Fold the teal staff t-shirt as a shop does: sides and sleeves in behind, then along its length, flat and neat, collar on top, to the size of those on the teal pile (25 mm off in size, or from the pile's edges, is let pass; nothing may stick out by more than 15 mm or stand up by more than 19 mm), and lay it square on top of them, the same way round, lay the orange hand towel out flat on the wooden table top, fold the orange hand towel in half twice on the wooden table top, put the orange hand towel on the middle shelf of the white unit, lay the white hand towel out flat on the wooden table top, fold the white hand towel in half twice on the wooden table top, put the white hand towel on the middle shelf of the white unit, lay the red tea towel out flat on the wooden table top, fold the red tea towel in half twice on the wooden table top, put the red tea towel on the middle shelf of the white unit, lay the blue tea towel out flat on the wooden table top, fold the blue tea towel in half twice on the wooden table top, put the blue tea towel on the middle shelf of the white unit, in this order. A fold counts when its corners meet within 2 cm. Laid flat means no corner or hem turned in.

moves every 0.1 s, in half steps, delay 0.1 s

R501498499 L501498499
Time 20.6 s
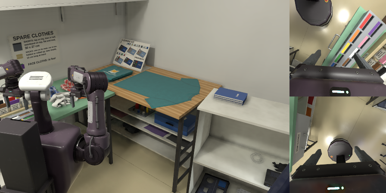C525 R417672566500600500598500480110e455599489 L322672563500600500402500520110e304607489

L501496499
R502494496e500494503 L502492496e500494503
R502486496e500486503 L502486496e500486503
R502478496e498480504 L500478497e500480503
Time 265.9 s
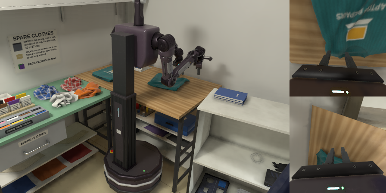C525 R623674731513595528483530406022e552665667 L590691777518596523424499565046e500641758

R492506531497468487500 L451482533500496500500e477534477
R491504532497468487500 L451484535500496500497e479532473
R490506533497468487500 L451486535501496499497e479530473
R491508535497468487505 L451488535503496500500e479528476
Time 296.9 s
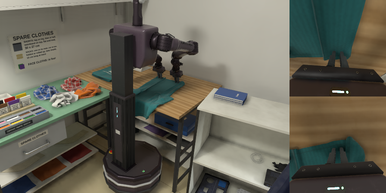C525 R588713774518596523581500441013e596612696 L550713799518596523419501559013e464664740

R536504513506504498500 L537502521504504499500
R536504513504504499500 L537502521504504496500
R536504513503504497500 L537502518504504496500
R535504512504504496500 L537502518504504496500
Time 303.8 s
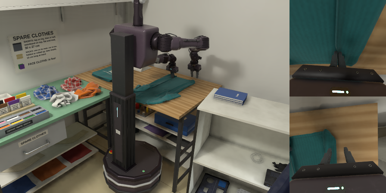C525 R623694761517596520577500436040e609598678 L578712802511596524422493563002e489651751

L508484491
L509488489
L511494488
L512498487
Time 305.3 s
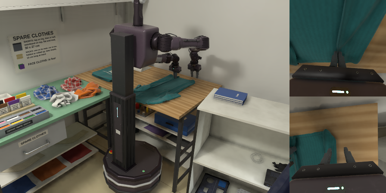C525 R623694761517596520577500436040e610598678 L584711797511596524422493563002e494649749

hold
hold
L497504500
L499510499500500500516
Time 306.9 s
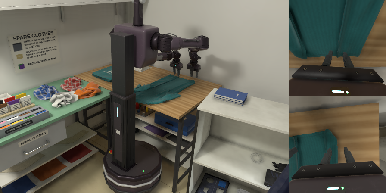C525 R620695763517597520577500436040e609599680 L583699794513596524430492571034e492650749

R474508528499500499500 L426474498504532504500
R471508534 L411476496504532504504
R472510535 L401478491503532503500
R476510530 L406482490503530503500
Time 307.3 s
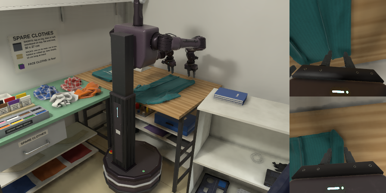C525 R616697770517597519577499436040e604601687 L567694794516596523447489584038e478660743

R485506516 L440490492501520504500
hold
L499500499
Le496500504
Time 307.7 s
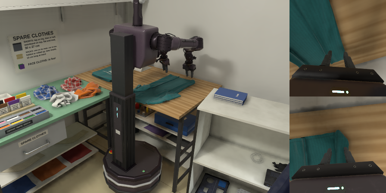C525 R614698772517597519577499436040e603602690 L559693793516596522455488588038e474662739

hold
hold
hold
hold
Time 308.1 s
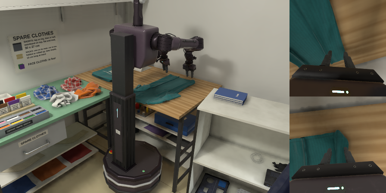C525 R614698772517597519577499436040e603602690 L559693793516596522454488588038e472663739

Le504496510
R496500501499500499503 L481496493500508500500
R491506508 L447492483503520503500e461512489
R487508509 L428488476504530504500e446516481
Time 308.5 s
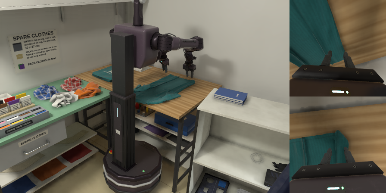C525 R614699773518597519577498436040e602603691 L554692791517596521461487591038e468664738

R487506506 L426488474502534506500e449514473
R491506502 L432492472504532507500e452510467
R496508501 L437494468505532509500
R497508503 L437492468504534510500
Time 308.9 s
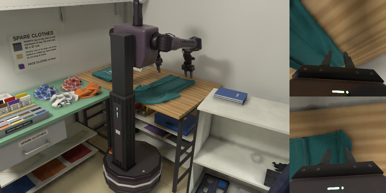C525 R612701774518597519577498436043e600604693 L539690785518596520486483597038e455667731

R496506501 L435492466502534509500
R494506500 L436494464502532509500
R494506500 L439494461502532509500
R497506500 L439494458504532510500
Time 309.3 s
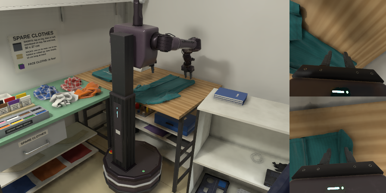C525 R611703775518597519577498436043e599605694 L526689778516597517512480597038e445667721

R497506500 L440496457505532509500
R497506500 L443498454504534507500
R497504500 L443498451502534509500
R499504499 L452498452502528509500
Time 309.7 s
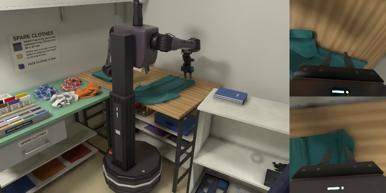C525 R611705775518597519577498436043e598606694 L511688766514598516541479589038e433664711

L464498462502522506500
L479500476501514504500
L491500490
R499500499
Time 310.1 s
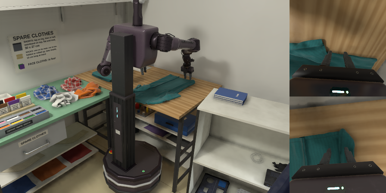C525 R611705775518597519577498436043e598606695 L508688762513598516549479585038e426661708

hold
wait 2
L500498497
R500496497 L502500496
hold
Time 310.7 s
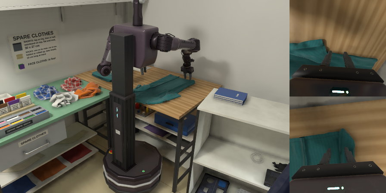C525 R611705775518597519577498436043e598606694 L508688762513598516548480585038e427661708

R500498497
hold
hold
R499504499
R499510499e492502509
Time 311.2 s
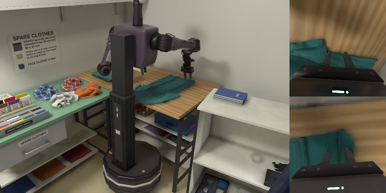C525 R611705775518597519577498436043e598607694 L508688762513598516548480585038e427661708

R499516499
R499518499
R497522497
R499522496
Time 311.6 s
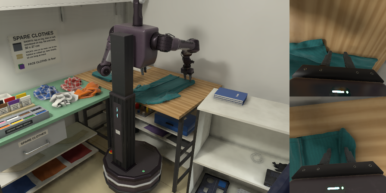C525 R611710775518597519577498436043e597608696 L508688762513598516548480585038e427662708

R499518496
R499512499500502500492
R502506496
R503500495500500500485
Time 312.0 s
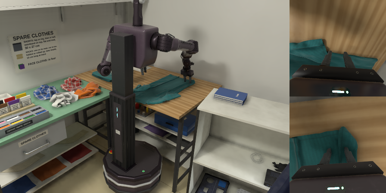C525 R611713775518597518576498435043e596610696 L508688762513598516548480585038e427662708

R505498493
R505498493500500500490
R505498493499500499500
R505498493499500499494
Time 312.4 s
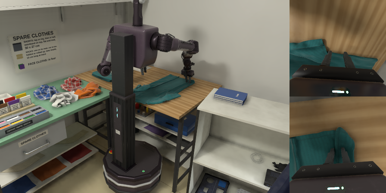C525 R612713774518597518576497435022e596610696 L508688762513598516548480585038e427662708

R505500493
R505500493499500499496
hold
R502498496500500497494
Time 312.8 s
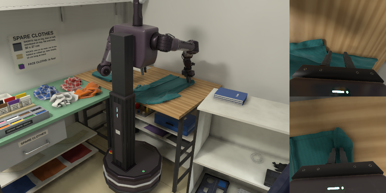C525 R613713773520597517576496435006e596610696 L508688762513598516548480585038e427662708

R505498493499502496494
R506498492497502497500
R503500495499502499495
R500498497
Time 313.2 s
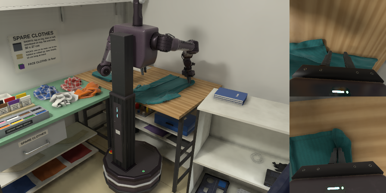C525 R614713772521596516575494435002e596610696 L508688762513598516548480585038e427662708

R494494500
R493488504
R488482508
R484482512
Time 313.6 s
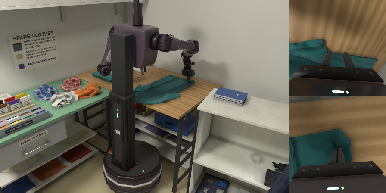C525 R613711773521596516575494434002e596609696 L508688762513598516548480585038e427662708

R481488514
R479494516
R476498516
R476500516
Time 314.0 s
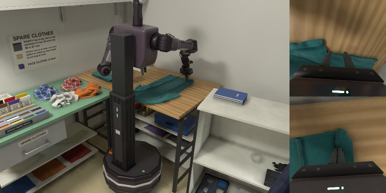C525 R609710777521596516575494435002e594609699 L508688762513598516548480585038e427662708

R476500518
R473500518e471500528
R476500516
R484498512
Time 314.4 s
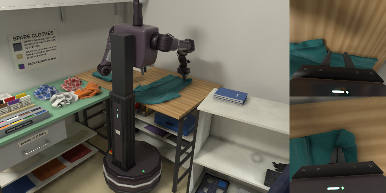C525 R603710782522596516575494434002e589609704 L508688762513598516548480585038e427661708

R491498505
hold
hold
hold
hold
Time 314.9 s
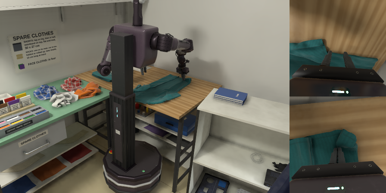C525 R603710782521596516575494434002e588610704 L508688762513598516548480585038e427661708

hold
R493498501
R488500505
R488502508
R490506506
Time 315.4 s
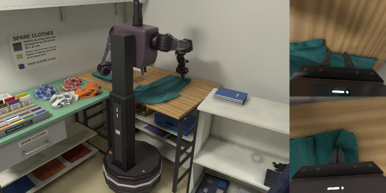C525 R601710784521596516575494434002e586610706 L508688762513598516548480585038e427661708

R493508501
R494506500500498500516
R494504502
R490502506500500500536
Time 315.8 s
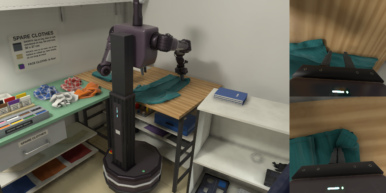C525 R600712785521596516576494435002e584612707 L508688762513598516548480585038e427661708

R484500509
R482498510
R488490505 L497500497
R497480500 L495500491
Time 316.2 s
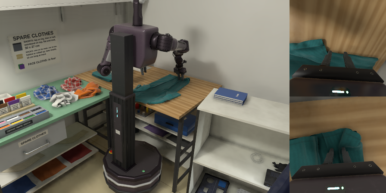C525 R596711787521596516576494435038e581612709 L508689762513598516548480585038e426661708

R502470496 L490502485
R502462496 L484504479
R503456495 L480508475497498503500
R507454493 L475512472493494504500
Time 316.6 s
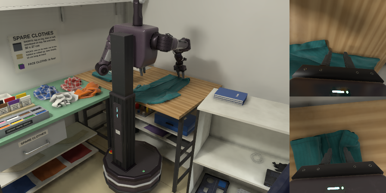C525 R597704787522596516576494435038e584608708 L505690758512598515548481586038e422659706

R520454490 L467518465488492508500
R532456485 L463524461487490509500
R531462483 L465524464488492508500
R525472486 L472518471493494507500
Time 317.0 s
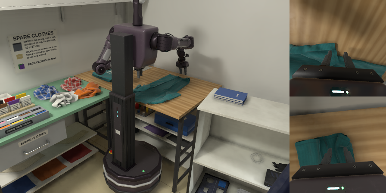C525 R603694784522596516576494435038e590602704 L496695750506600506543492590038e418655700

R515484492 L484508485
L495502494
L499500499
hold
